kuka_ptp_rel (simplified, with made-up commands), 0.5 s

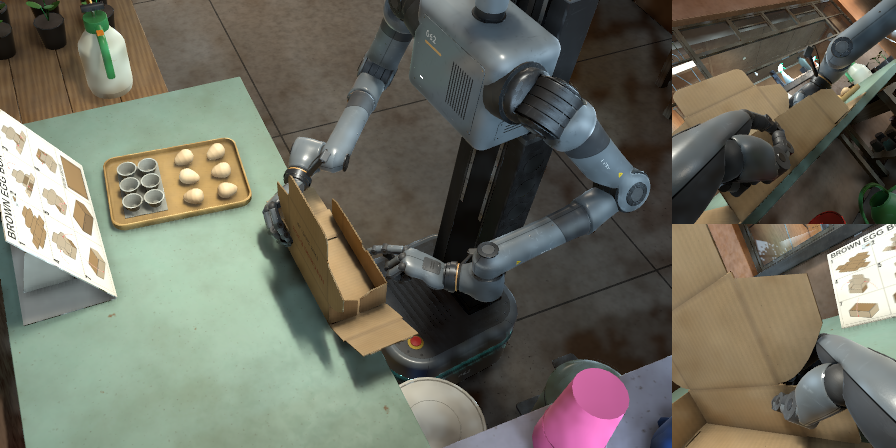R joints -3 24 -39 110 19 -16 60, 506 25 843, 16 88 -45, 98 -7 20, 0, tips 17 41 123, 24 55 124, 6 52 124, -13 49 121. L joints -44 26 1 130 106 -40 -88, 346 176 798, 50 -47 -73, -53 50 -68, 0, tips 36 -77 95, 30 -110 121, 6 -40 65, -13 -38 60. Torso joints 645. Base. Camera 962 914 2080, -35 -54 -76, -87 49 4

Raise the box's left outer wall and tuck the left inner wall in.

R: PTP_REL {A1 0.06, A2 0.00, A3 0.00, A4 -0.07, A5 0.05, A6 0.01, A7 0.01}
L: PTP_REL {A1 1.06, A2 0.24, A3 -0.30, A4 -0.45, A5 -0.57, A6 0.40, A7 0.86}
